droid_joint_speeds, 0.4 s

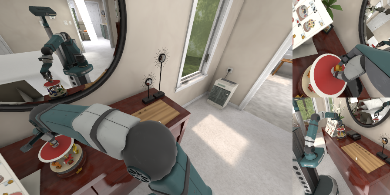R joints -67 26 80 37 0, 295 604 216, 0 0 -100, 39 92 0, 11, tips 15 29 125, 15 65 126, 6 45 69. Torso joints 489. Base. Camera 27 174 675, 80 0 -60, 0 -100 0

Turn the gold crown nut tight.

[0.00, 0.00, 0.00, 0.00, 0.00, 0.83, -0.026, -0.007, 0.000, 0.023, 0.008, 0.000, 0.000, 0.000, 0.000, 0.000, 0.000, 0.000, 0.000]
